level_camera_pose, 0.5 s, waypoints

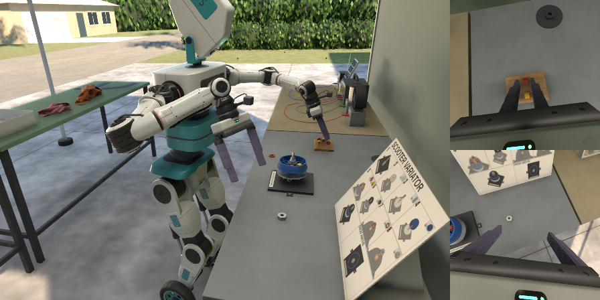R 56 435 848, 31 91 -28, -67 0 -74, 126. L 483 568 1444, 41 91 -10, -24 0 -97, 28. Base. Camera 625, -1 40 92, 100 3 0
R514609462531591472433500426126 L621642611541591490476500403028 B500500500

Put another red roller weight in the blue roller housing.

L622647611541591490476500403000
